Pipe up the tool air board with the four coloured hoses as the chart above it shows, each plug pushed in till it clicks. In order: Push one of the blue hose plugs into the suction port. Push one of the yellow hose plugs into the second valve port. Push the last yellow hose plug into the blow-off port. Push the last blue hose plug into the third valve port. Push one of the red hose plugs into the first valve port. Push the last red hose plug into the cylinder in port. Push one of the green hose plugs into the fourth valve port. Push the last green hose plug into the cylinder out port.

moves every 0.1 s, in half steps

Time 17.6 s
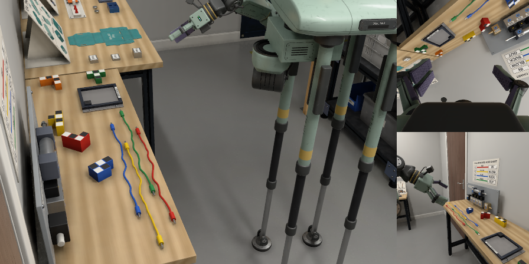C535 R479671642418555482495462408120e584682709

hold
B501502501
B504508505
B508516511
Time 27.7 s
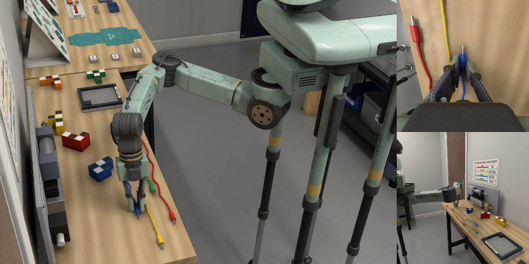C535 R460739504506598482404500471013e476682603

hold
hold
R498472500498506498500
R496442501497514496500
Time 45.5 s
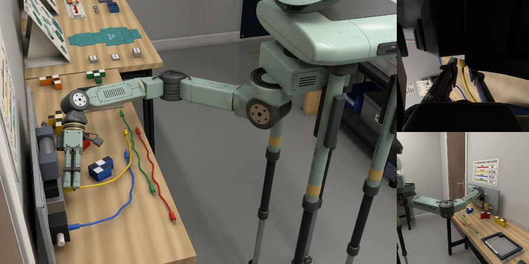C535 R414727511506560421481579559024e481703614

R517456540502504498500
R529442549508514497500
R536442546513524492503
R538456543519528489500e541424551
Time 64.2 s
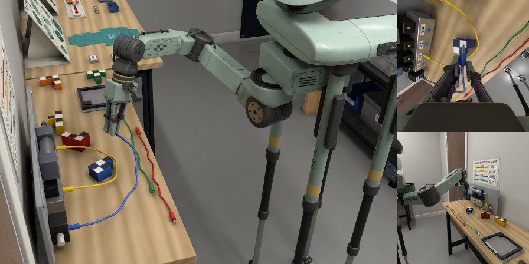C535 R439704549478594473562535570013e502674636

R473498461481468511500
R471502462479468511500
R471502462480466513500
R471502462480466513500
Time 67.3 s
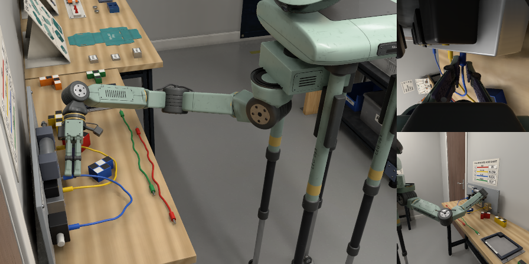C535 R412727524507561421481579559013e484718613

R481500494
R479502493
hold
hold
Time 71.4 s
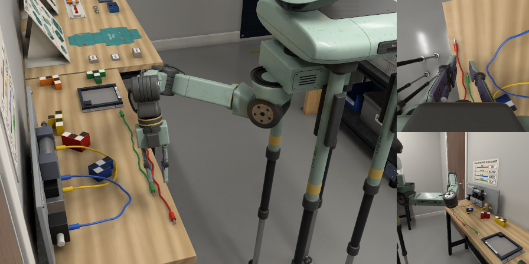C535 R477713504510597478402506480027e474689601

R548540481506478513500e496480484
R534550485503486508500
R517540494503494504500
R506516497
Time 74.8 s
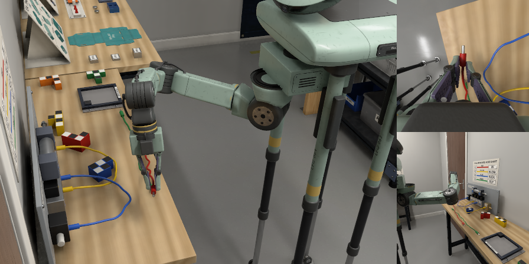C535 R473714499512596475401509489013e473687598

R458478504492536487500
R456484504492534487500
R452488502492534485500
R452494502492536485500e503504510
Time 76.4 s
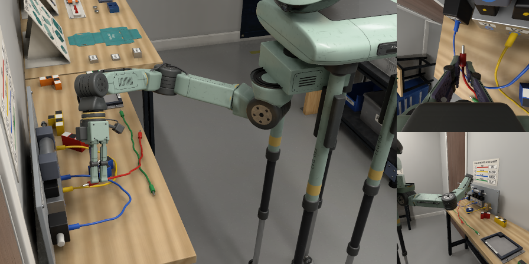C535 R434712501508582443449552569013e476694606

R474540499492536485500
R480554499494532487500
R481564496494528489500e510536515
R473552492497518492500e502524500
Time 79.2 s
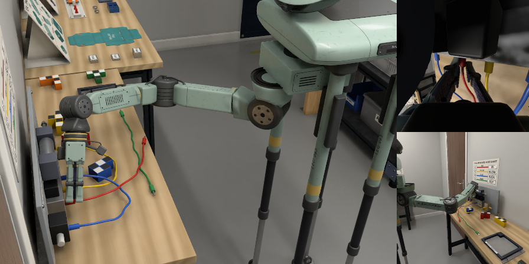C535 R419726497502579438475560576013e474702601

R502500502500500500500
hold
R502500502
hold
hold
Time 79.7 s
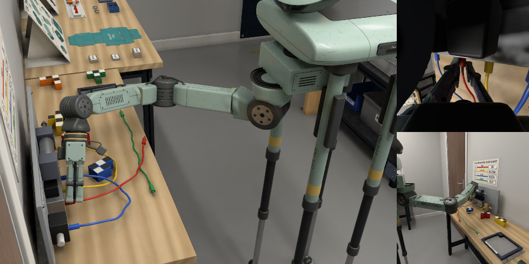C535 R419726497501578438475560576013e475702602

R502500502500500500514
R502500502500500500511
hold
hold
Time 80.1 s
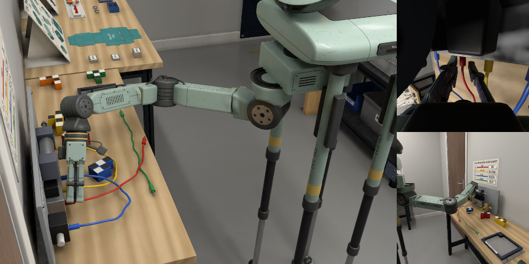C535 R419726497501578438475560576024e475702602

hold
hold
R505484509e504482512
R516458526500502500500e510472527
R527440539504510497503
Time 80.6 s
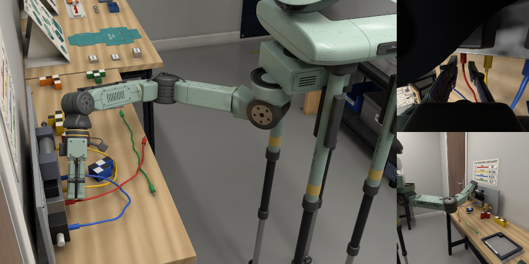C535 R420723500501578438475560576024e476699604

R538440543507522493500
R542456543509530491500
R536474546509534491500
R529486549511534488500
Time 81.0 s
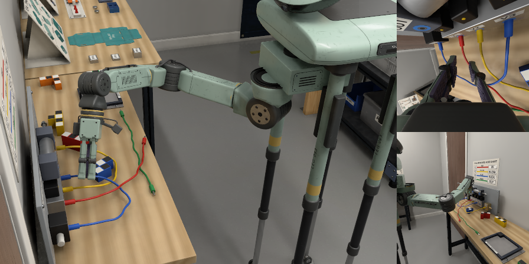C535 R428713509493582443493557582027e481692614

R525494549511534488500e530464542
R525498549511534488500
R523500551511536488500
R523500551511534488500
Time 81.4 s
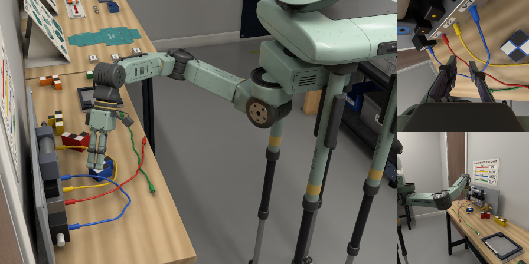C535 R433712519486587452519550584027e487685623

R523500551511534488500
R523498551511534488500e532462528
R523500549511536490500
R523500551513536490500
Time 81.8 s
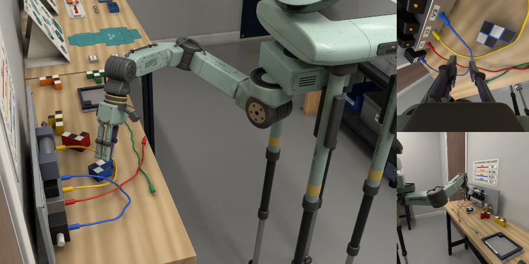C535 R437712529483590461540543581027e493678629

R523498549511534488500
R521498552511534488500
R521500550511534488500
R523500549511536488500
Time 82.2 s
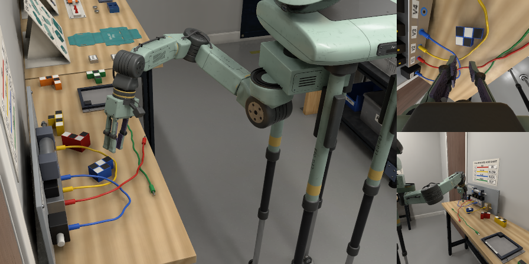C535 R442712539481594473563533571027e499672632

R521500550511536488500e528464510
R521500552513534488500
R523500551513534488500
R521500552511536490500
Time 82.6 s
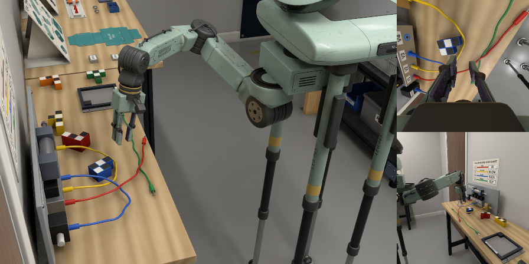C535 R447712551483598487583521552027e505666635

R521500550511536490500
R521500550511536488500e513498508
R521500550511534488500e509506509
R519500552511536488500e513498508
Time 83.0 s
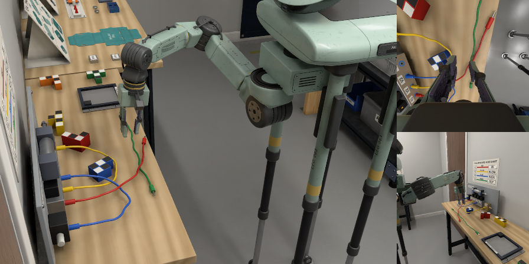C535 R451712561488599497595512530027e509664637

R519502552511536490500e519482506
R521508552511536490500
R522518556511534488500
R519534550511528490500
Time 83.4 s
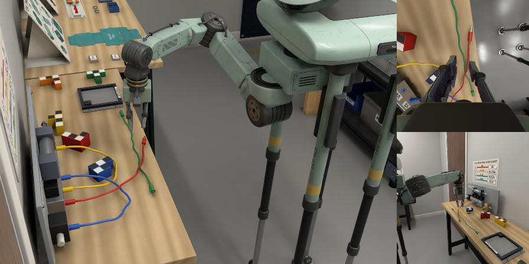C535 R455714572496600507600503506027e513661639

R515550538507520493500
R509548521503510496500
R503528510
hold
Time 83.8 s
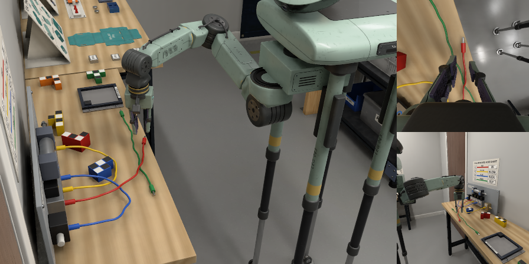C535 R457722578500599510600500496027e515664641

hold
hold
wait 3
R501526510506500501500e500498498
R504554518512498500500e496504499
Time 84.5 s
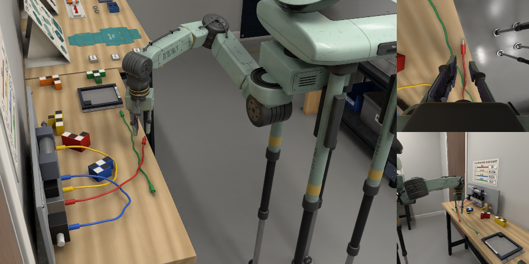C535 R458725579500599513600500497027e515664641

R505568520514498500500e490512497
R502564512512498500500e486516498
R501550506e488514498
R500538502502498500500
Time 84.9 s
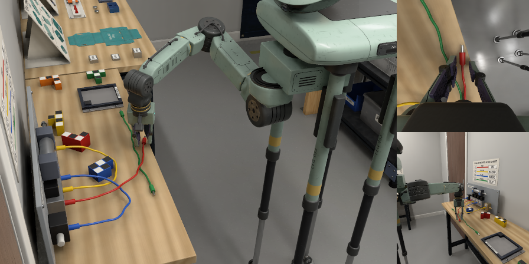C535 R458737581500598520600500498027e513667641

R500520500
hold
hold
R500504500500500500473
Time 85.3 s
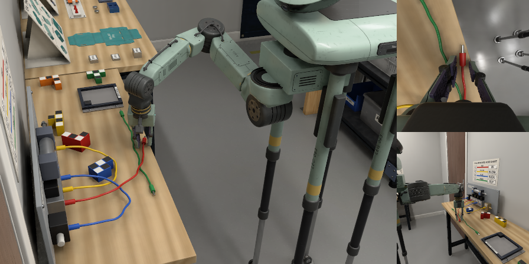C535 R458739582500598520600501498027e512668641

hold
hold
hold
hold
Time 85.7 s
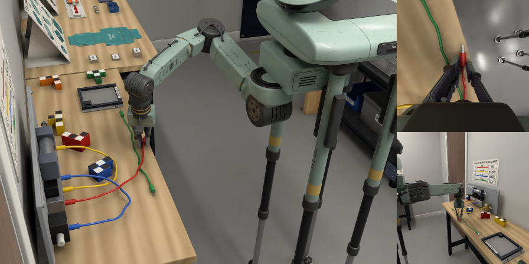C535 R458739581499598520600501498013e512668641

hold
hold
hold
R502464500498496500500
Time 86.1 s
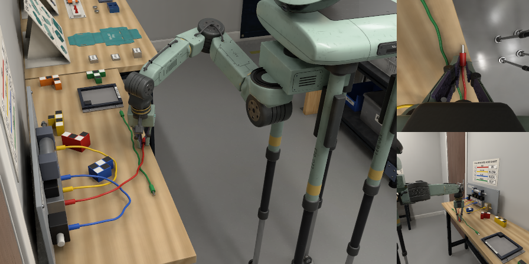C535 R458739581499598520600501498013e512668641

R502426498497492504500
R502412498491482509500
R502428498485472510500e547492522
R502440500483466510500
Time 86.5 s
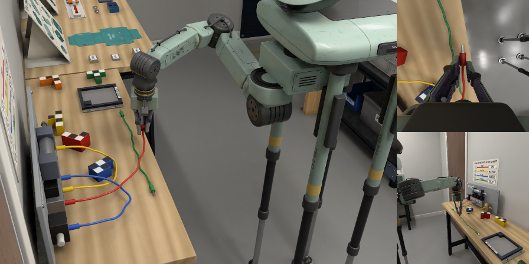C535 R458723581491599511599508513013e519664644

R502442500483464512500
R499444496483464512500
R495448495483464512500
R490452489483466512500
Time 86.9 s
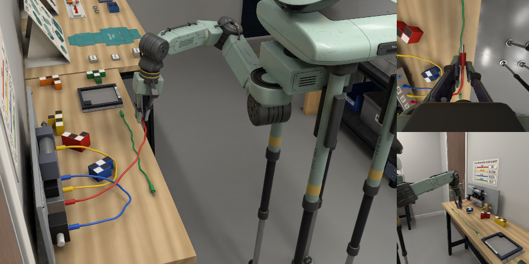C535 R458711580481598496591519536013e527669649

R488454483483466512500
R483456476483466512500
R476462473483466512500e488526502
R474472469483464510500
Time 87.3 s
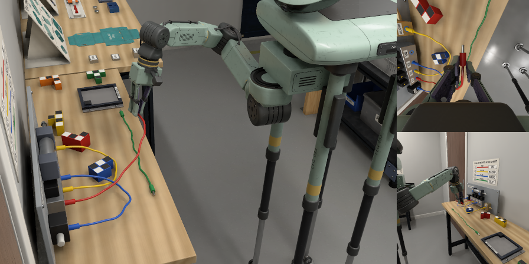C535 R455703576476595481580530552013e527675650

R469478466483464512500
R469484464483466512500
R467488462483466512500
R467492462483466512500
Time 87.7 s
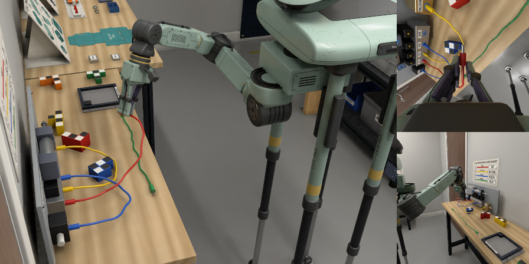C535 R448699568476589462559544567013e520683649

R465496462483466512500
R464496460484466514500e464542485
R464496460484466514500e462538485
R465496462483466512500e463536481
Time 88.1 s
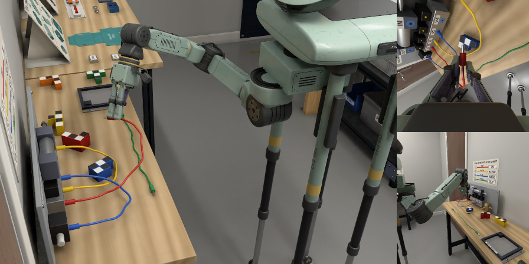C535 R441699560478583449540556573013e513691646

R465498462483464512500
R462496461483466512500
R464498460483466512500
R464496460483466512500
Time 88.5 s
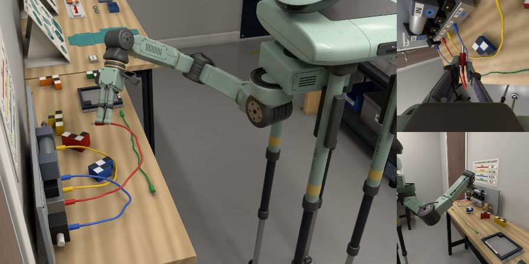C535 R434698552487575435516567573013e503699639

R464496460483466512500
R462496461483466512500
R460498459483468512500e453514454
R451504450483470512500e448510444
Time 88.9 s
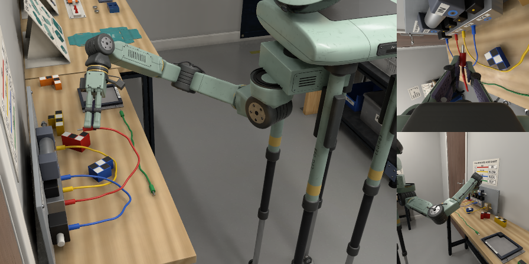C535 R425697543500564423490576564013e493704630

R442510445487474510500e445506435
R442512457493484507500e454494444
R448510473
R468504490
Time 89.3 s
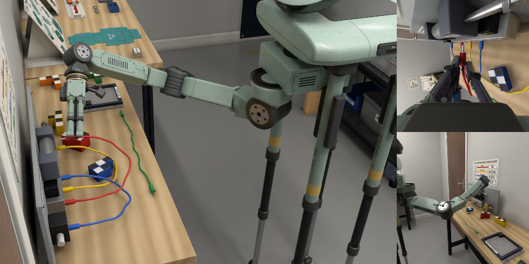C535 R414699535506561421480579559013e484703618

hold
hold
hold
hold
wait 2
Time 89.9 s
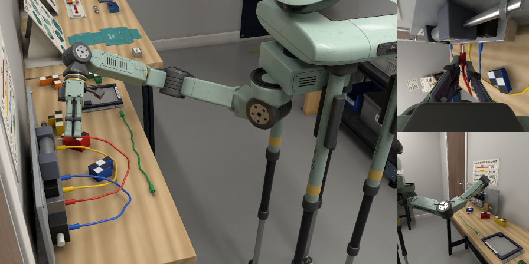C535 R413700535505561421481578559013e483703618

R497500496500498498500
R493500495499498496500
R489500493
R485500496
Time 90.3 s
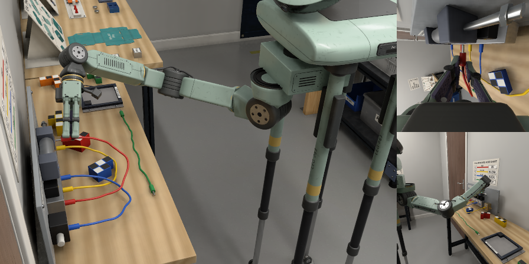C535 R411700534507560421482579558013e482702616

R483498494
R483500494
R483500494
R481500492
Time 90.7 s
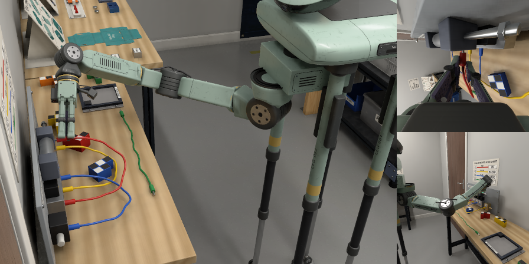C535 R409699533508561421481579559013e480701613

R481500492
R481502492500502502500
hold
hold
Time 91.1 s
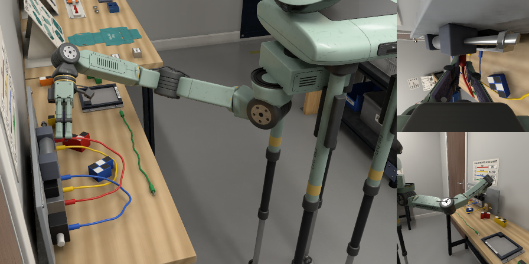C535 R407699533509561421481578559013e479700610

R490500497
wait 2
R496500499498502500500
R502500500498500500500
hold
R502500500500500500500
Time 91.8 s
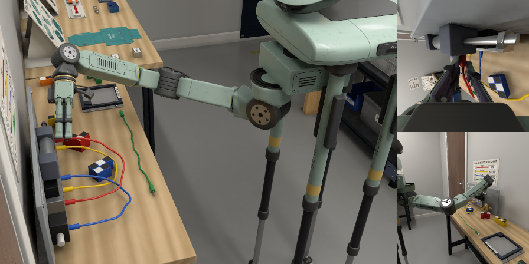C535 R407699533508561421481579559013e479700611

hold
hold
R502500500500500500515
R502500500500500500511
hold
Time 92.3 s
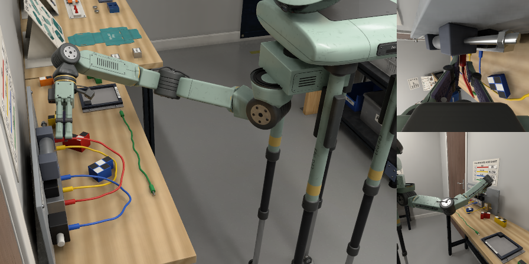C535 R407699533508561421481579559017e479700611

hold
hold
hold
R506486513
R517464534500498500500
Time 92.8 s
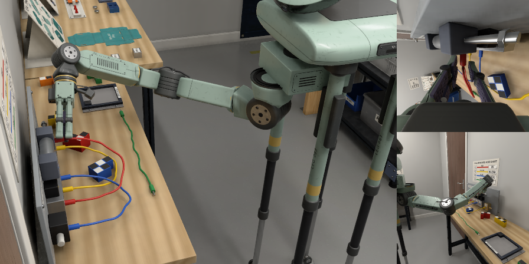C535 R408699533508561421481579559024e479700611

R534448540503490506503e516472526
R552452523506480513503e511468523
R561466504508472517503
R564478495511466519500
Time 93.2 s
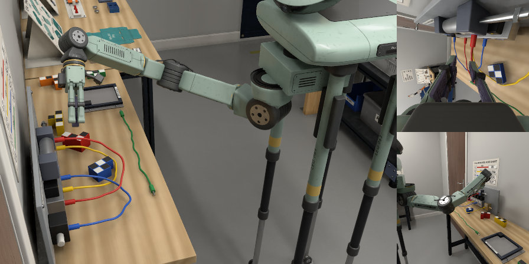C535 R417689539513564425468575558027e482695616

R561490492511466519500
R561496490509466521500
R561498490509466521500
R561498490511468519500e503494506
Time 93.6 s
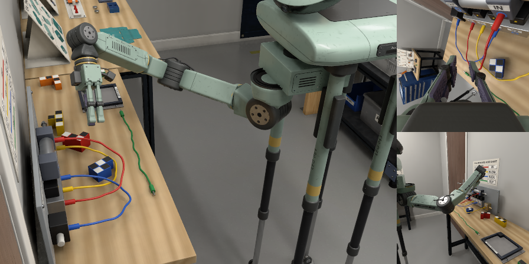C535 R430688537519572433444564553027e482694617

R559498488511468519500e507482509
R561498488509466519500e512468517
R561500490509466519500e510470513
R561494490511468519500e512462513
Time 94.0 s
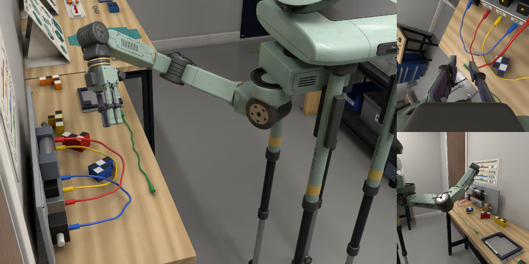C535 R442687535523579443425551541027e484689620

R563500490511468519500e514466514
R563498490509468519500e512470511
R561502490509466519500e509472507
R561510490511466521500e516466512
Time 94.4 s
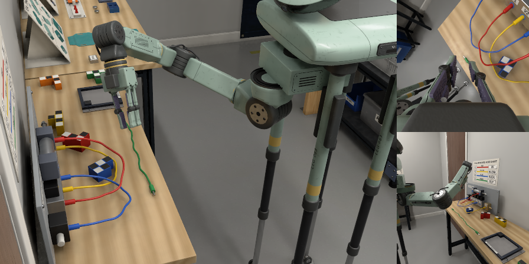C535 R454687533523585453412539528027e487683622

R555520491511468519500e511474509
R551534491509468519500e505498505
R537544493509466519500e498510500
R526554495511468519500
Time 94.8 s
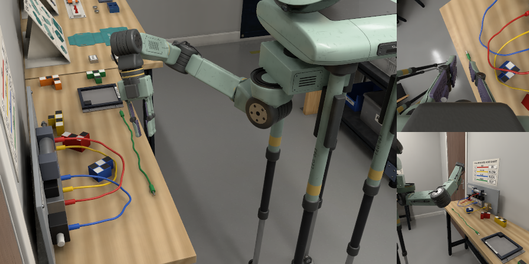C535 R465693531520591464403524508027e488681624

R516556496511468519500e498508500
R510560497509468521500e507490505
R504562497509468521500e504494503
R502568498509468521500e498512498
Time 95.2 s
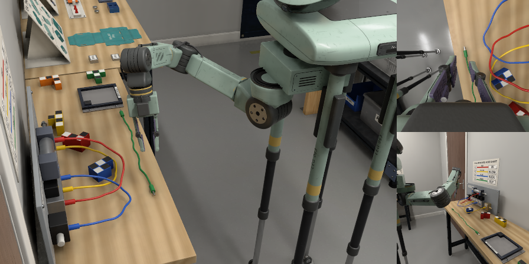C535 R468706530512596476402508484027e489681624

R502570498508472517500e494526497
R502572498506482511500e499530504
R502558500503490506500
R500528500
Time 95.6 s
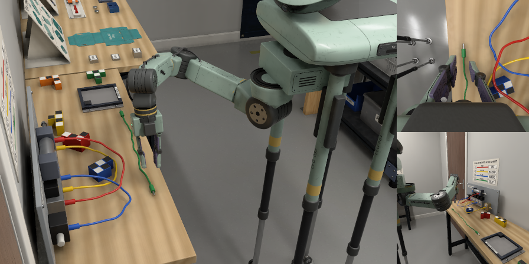C535 R468721530506598482405501470027e488687624

R500506500
hold
hold
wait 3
R497530496500498502500
